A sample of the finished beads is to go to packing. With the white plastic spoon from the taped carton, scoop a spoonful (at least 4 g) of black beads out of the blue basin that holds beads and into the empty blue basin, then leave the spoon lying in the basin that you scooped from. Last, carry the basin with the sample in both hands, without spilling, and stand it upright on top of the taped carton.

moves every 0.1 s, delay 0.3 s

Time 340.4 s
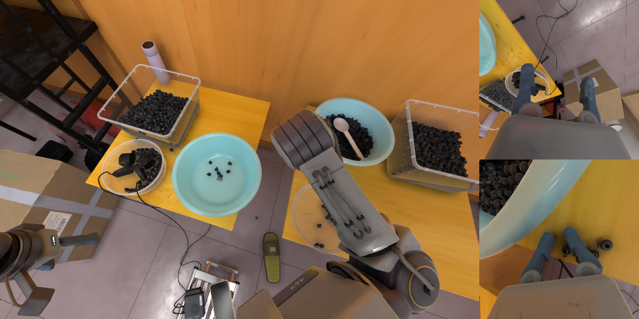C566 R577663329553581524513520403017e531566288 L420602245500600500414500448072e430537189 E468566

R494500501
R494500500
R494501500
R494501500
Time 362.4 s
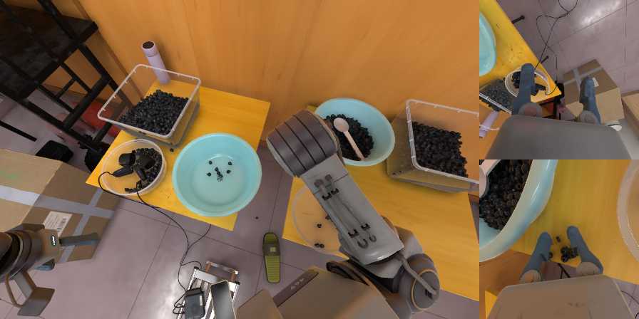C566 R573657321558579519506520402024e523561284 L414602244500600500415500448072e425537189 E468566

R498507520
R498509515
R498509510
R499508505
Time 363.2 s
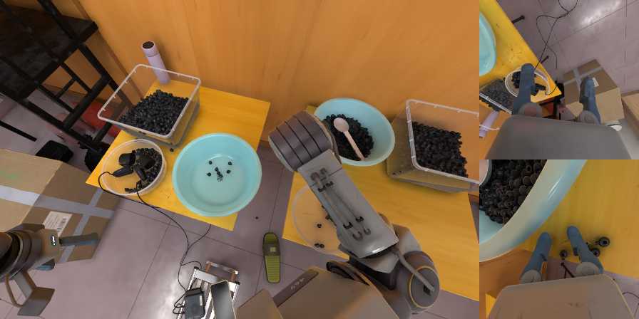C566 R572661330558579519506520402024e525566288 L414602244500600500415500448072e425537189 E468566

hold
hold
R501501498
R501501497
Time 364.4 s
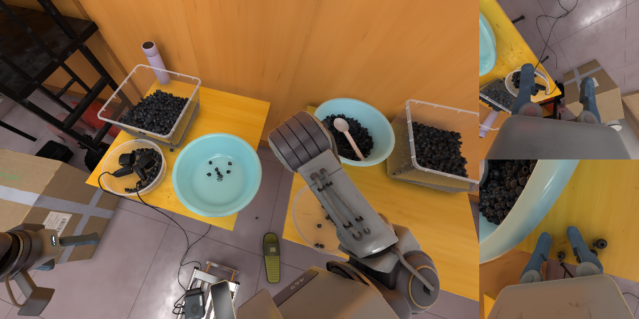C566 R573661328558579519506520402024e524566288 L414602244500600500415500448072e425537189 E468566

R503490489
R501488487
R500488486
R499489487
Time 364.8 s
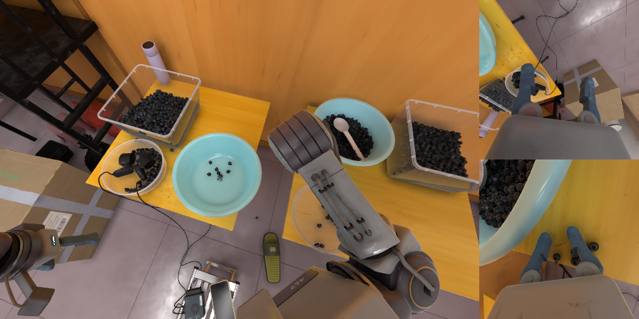C566 R573659325558579519506520402024e524564287 L414602244500600500415500448072e425537189 E468566

R500492489
R500495494
hold
hold
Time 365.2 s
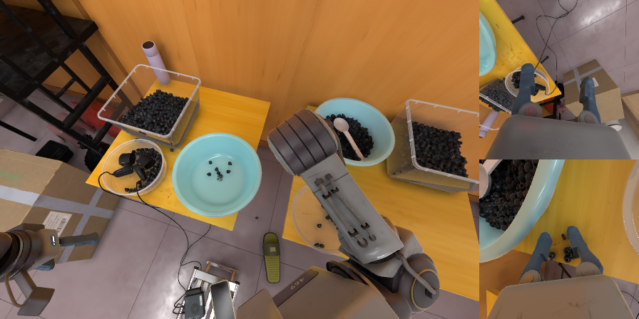C566 R573656321558579520506520402024e523560284 L414602244500600500415500448072e425537189 E468566

hold
hold
hold
hold
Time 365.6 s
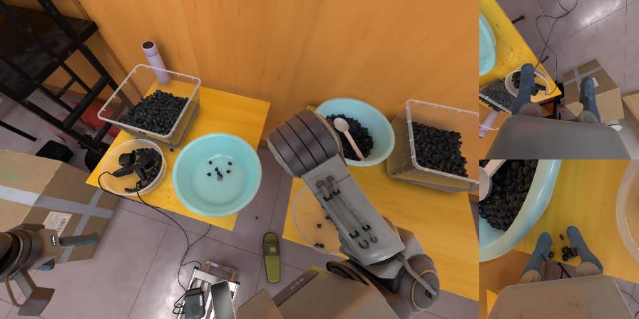C566 R573655320558579519506520402024e523559283 L414602244500600500415500448072e425537189 E468566

hold
hold
hold
hold
hold
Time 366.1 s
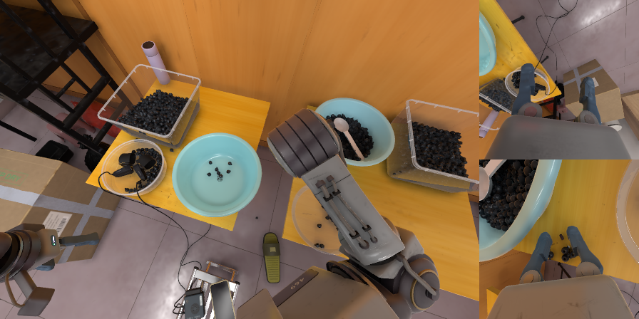C566 R573655320558579519506520402024e523559283 L414602244500600500415500448072e425537189 E468566

R500501502
R500502506
R500505511
R500507515500500501500
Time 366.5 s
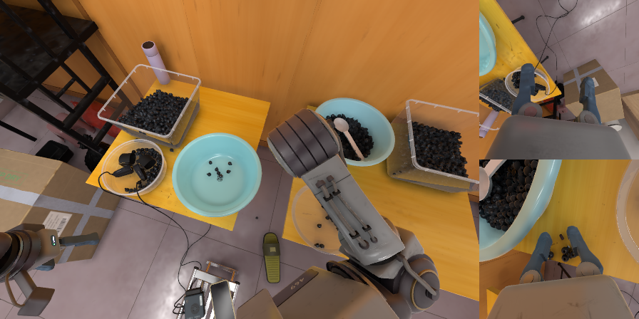C566 R573655320558579519506520402024e523559283 L414602244500600500415500448072e425537189 E468566

R500509516
R499510515
R499510511
R499510507
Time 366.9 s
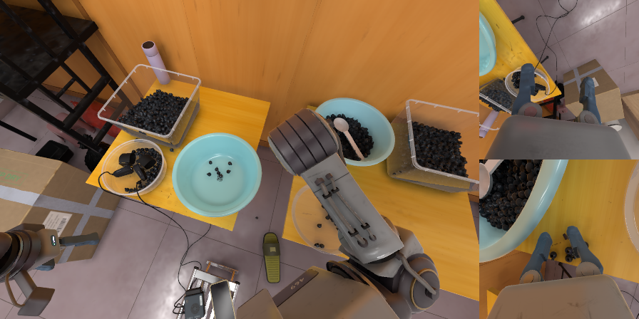C566 R573657324558580519506520402024e524562286 L414602244500600500415500448072e425537189 E468566

R499508504
R500506502
R500504501
R500503500
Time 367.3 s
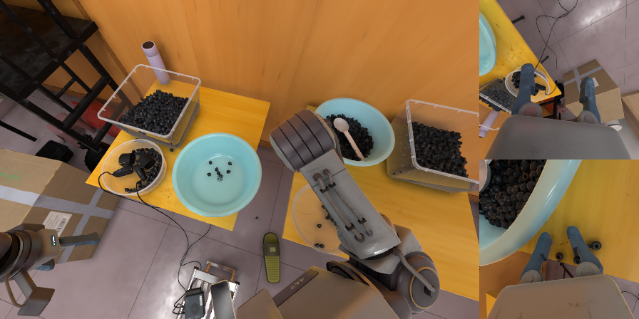C566 R573660327557580519506520402024e525565288 L414602244500600500415500448072e425537189 E468566

hold
R500502499
R501502496
R502502493
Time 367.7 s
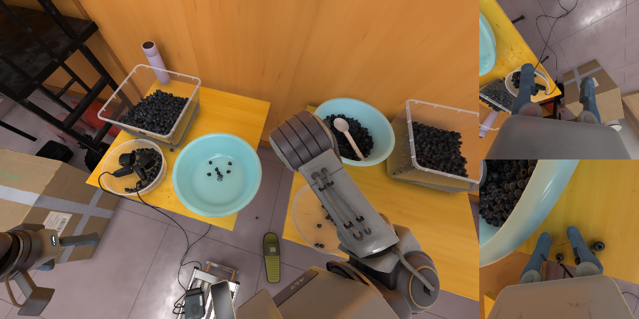C566 R573661328557580519506520402024e525566288 L414602244500600500415500448072e425537189 E468566

R504502490
R505501487
R505499486
R505494488
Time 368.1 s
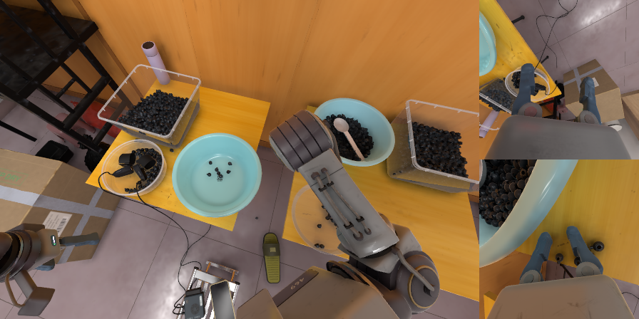C566 R573661327557580520506520402024e525565288 L414602244500600500415500448072e425537189 E468566

R502487490
R499483490
R497484489
R497487489
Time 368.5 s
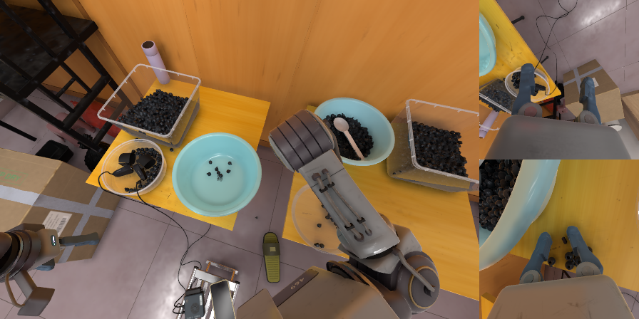C566 R581660322557580519505520402024e530563286 L420602245500600500414500448072e430537189 E468566

R498492493
hold
hold
hold
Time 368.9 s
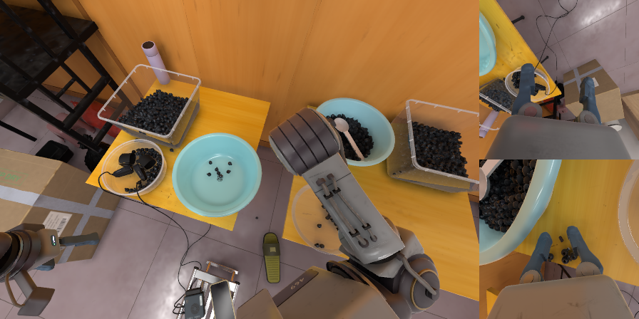C566 R574655319557580519506520402024e523559283 L414602244500600500415500448072e425537189 E468566

hold
hold
hold
hold
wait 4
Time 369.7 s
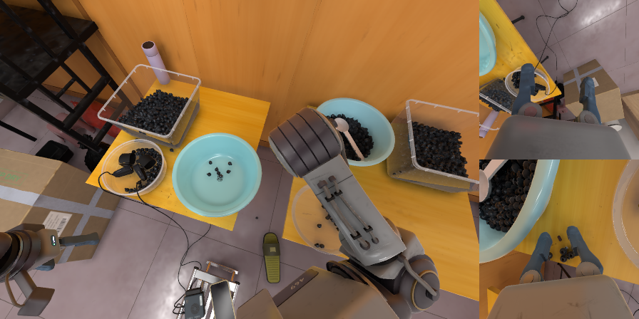C566 R574655319557580519506520402024e523558283 L414602244500600500415500448072e425537189 E468566

hold
R499501503502498500500
R498501506505497499500
R497503511510493499500e499505502
R496504516514491498500e500508504
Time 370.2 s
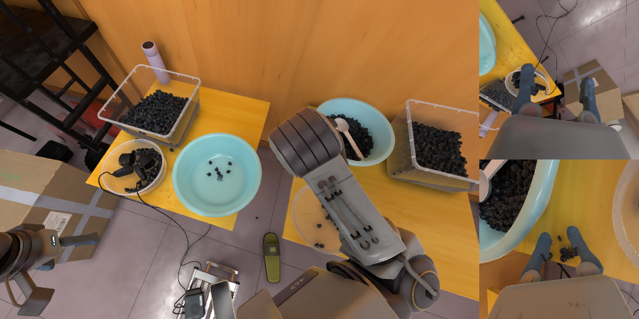C566 R574655319557580519506520402024e523558283 L414602244500600500415500448072e425537189 E468566

R496506519516489499500e498512505
R496507519516489498500e497516506
R496508516513491499500e498516507
R496509511509493499500e502514508
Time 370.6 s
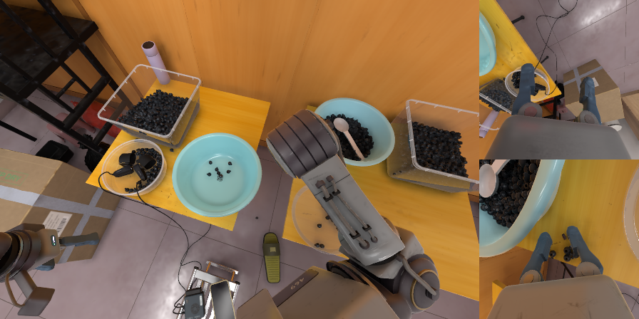C566 R573656323556576532513530406024e523561284 L414602244500600500415500448072e425537189 E468566

R498509507e501511506
R500508503
hold
R500503500
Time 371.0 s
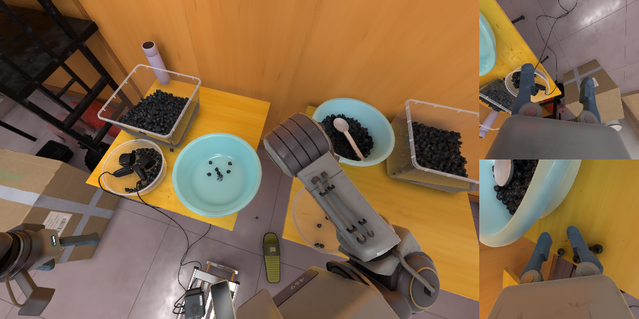C566 R572658328553570547522542412024e523566286 L414602244500600500415500448072e425537189 E468566

hold
hold
R501502498
R502501496
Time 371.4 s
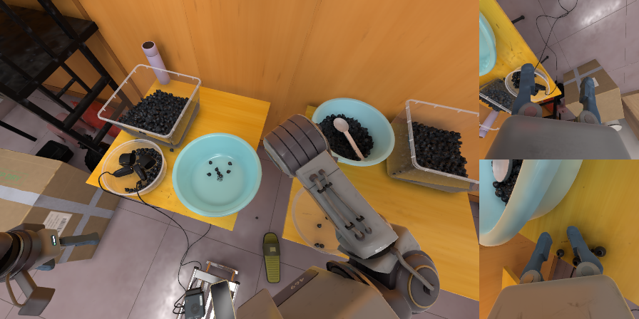C566 R572660328553569548523543413024e522567287 L414602244500600500415500448072e425537189 E468566

R502501494
R503501493
R503502492
R503501491
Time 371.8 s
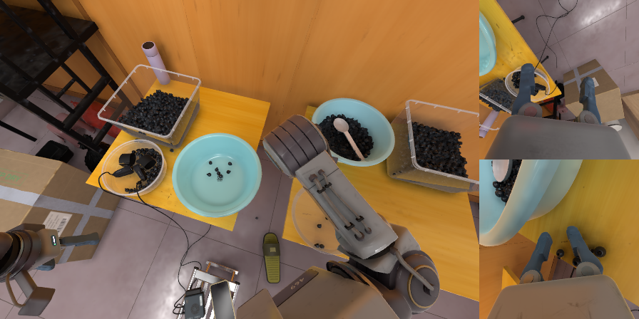C566 R572660328553569549523543413024e522567286 L414602244500600500415500448072e425537189 E468566

R503498490
R504494489
R504488487
R503484487e504483495
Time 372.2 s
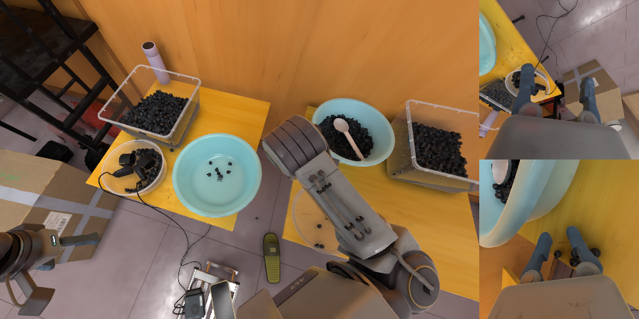C566 R573660326553569549523543413024e522567286 L414602244500600500415500448072e425537188 E468566

R502484486e506481496
R501487487e508484498
R501492490e505490499
hold
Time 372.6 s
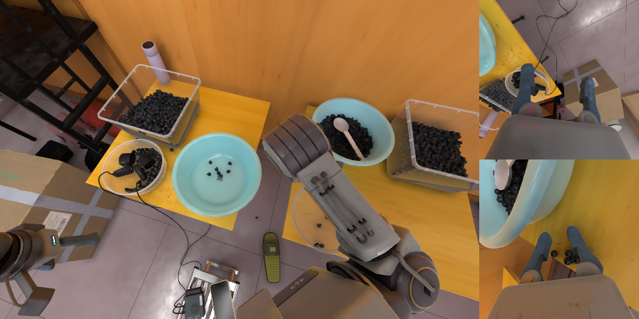C566 R574656322553569549523543413024e523562285 L414602244500600500415500448072e425537189 E468566

hold
hold
hold
hold
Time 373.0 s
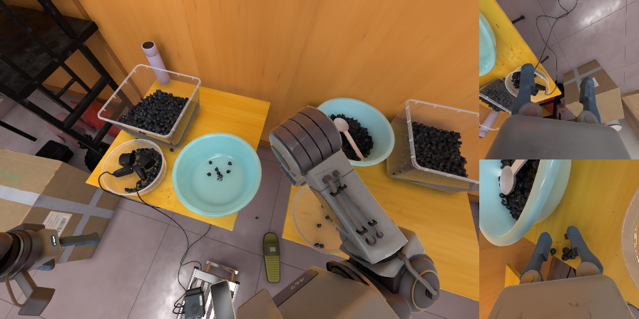C566 R574653319553570549523543413024e524559284 L414602244500600500415500448072e425537189 E468566

hold
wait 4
R500501503
R499503507
R498506513
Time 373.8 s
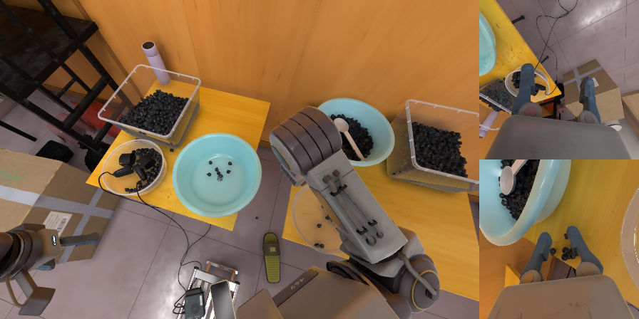C566 R574654319553570548523543413024e524560284 L414602244500600500415500448072e425537189 E468566

R497508518
R497510519
R497511517501500500500
R497511512
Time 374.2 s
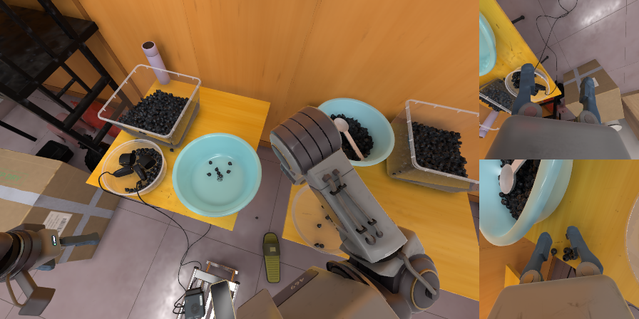C566 R574655321553570548523543413024e525561286 L414602244500600500415500448072e425537189 E468566

R498511507
R499509503
R500507501
R500504500
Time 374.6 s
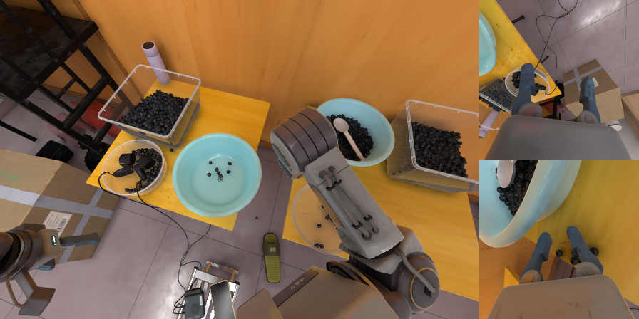C566 R573658327553569549523544413024e525565288 L414602244500600500415500448072e425537189 E468566

R500504500
hold
R500503499
hold
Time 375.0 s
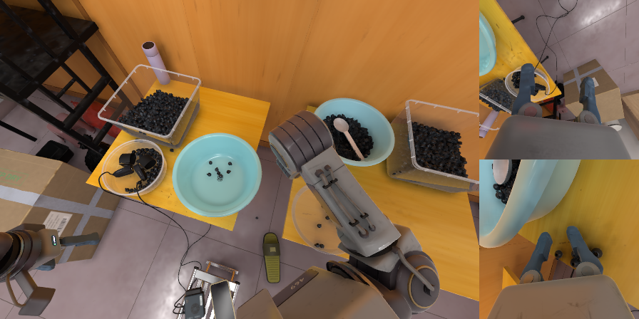C566 R573660327553569549523544413024e525566288 L414602244500600500415500448072e425537189 E468566

hold
hold
hold
hold
